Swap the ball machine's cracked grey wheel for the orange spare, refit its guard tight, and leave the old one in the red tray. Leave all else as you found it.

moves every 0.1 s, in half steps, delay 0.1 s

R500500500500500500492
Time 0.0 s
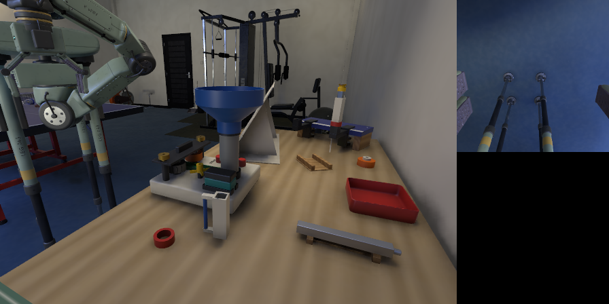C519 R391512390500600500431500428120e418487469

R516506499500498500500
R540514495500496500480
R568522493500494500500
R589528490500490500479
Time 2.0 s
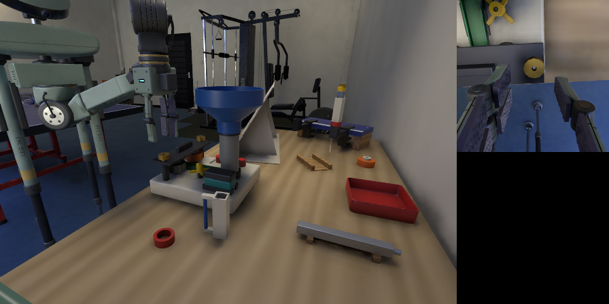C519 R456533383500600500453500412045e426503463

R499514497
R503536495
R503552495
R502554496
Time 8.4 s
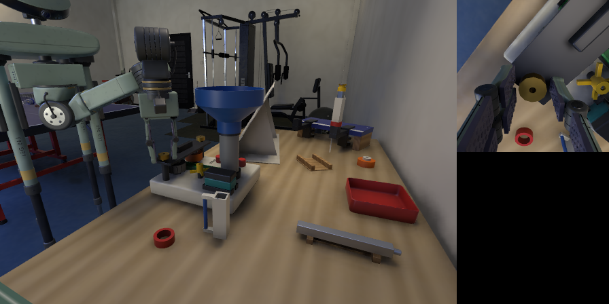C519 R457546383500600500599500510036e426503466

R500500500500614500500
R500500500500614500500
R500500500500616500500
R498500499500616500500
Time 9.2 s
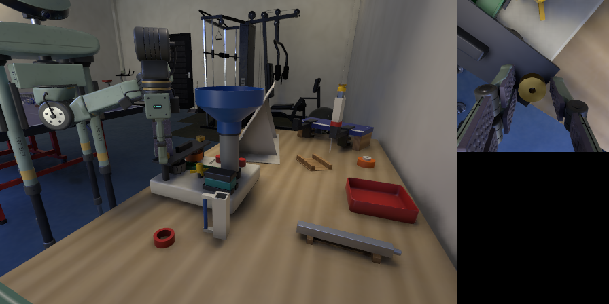C519 R457546382500600500501500400036e428509465

R500498500500608500480
R500502500500566500500
R500502500500514500500
R500500500500456500500
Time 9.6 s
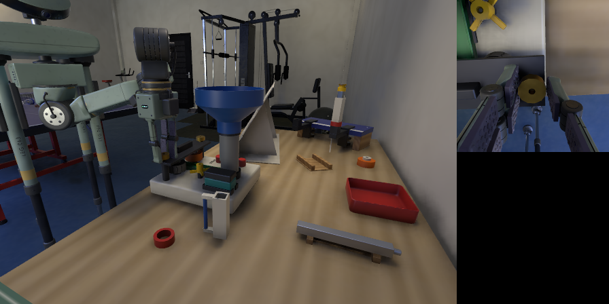C519 R457546383500600500454500411026e428510465

R500498500500410500500
R500498500500388500500
R500498500500386500500
R500498500500384500500
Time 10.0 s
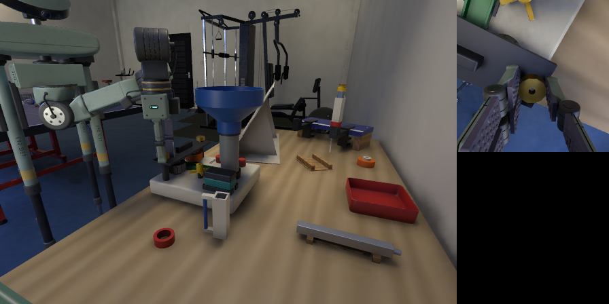C519 R457546383500600500524500403025e427507465

R500498500500384500500
R500498500500386500500e490472502
R500498500500386500500
R500498500500386500500
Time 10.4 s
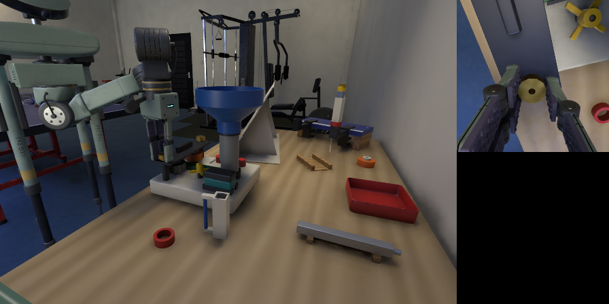C519 R457546383500600500588500453025e426502466

R500498500500386500500
R498498499500388500500
R498498499500384500500e500498500
R498498499500386500500
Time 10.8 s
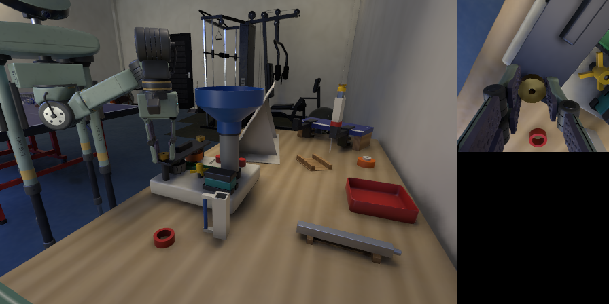C519 R457546383500600500594500534025e424499466

R498498499500392500500e500500500
R498498499500430500500
R498498499500474500500
hold
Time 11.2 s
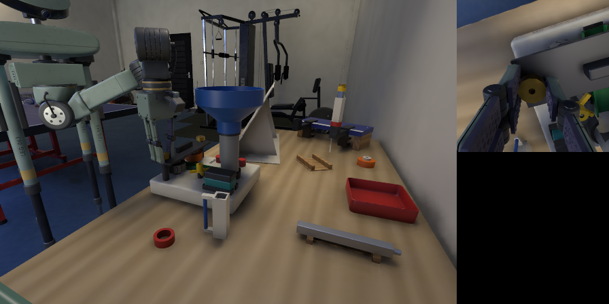C519 R457546383500600500565500576025e424499466

hold
R499498497500504500511
R499498497500512500500
R500500500500550500500
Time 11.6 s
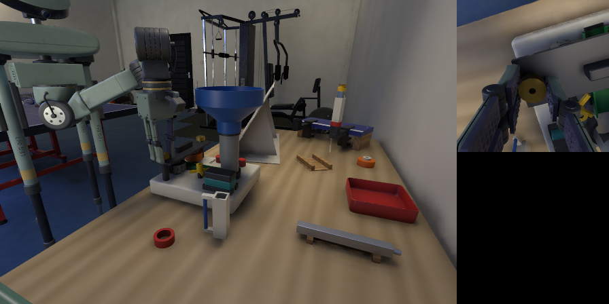C519 R457546383500600500566500575029e424499466

R502502501500588500500
R502502501500610500500
R500500500500614500500
R498500499500614500500
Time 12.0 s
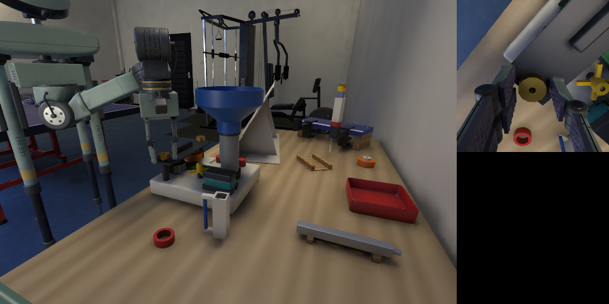C519 R457546383500600500599500511036e426503466

R500500500500612500500
R500500500500616500500
R500500500500612500500
R499500497500614500500
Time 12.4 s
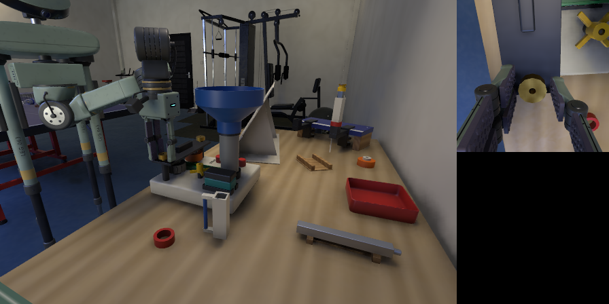C519 R457546383500600500576500435036e428507465

R500500500500612500500
R500500500500614500500
R500500500501614498500e497494501
R498500499500610500500
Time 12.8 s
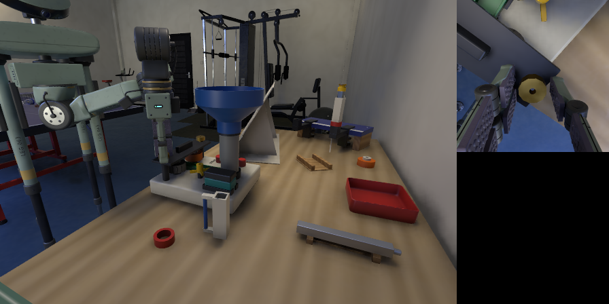C519 R457546382500600500505500400036e428509465

R498498499500614500500
R500502500500612500500
R500502500500604500480
R500500500500566500500
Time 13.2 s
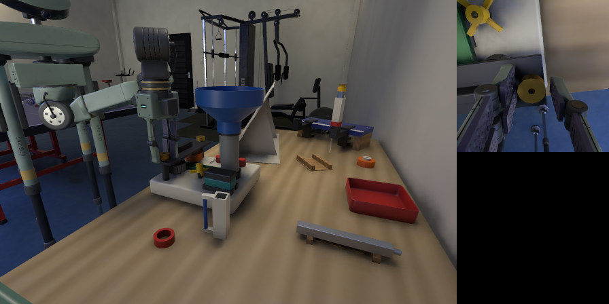C519 R456546382500600500431500427035e429511464

R500500500500514500500
R500500500500456500500
R500500500500412500500
R500500500500392500500
